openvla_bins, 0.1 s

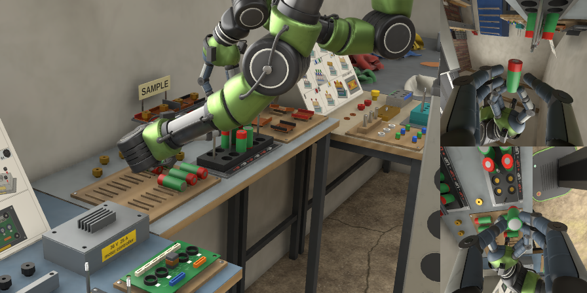R 0 -104 1445, -2 93 37, 82 23 -53, 17, tips 0 -17 144, 12 17 147, -12 16 147. L -21 -57 1446, 81 -19 56, -59 -31 75, 33, tips 0 25 145, 12 -24 146, -12 -25 146. Base. Camera 1463, 2 -93 -37

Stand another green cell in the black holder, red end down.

132 124 135 128 126 128 4 128 128 128 128 128 128 128 128 128 121 130 127 127 128 145 68 128 128 128 128 128 128 128 128 128 128 128 128
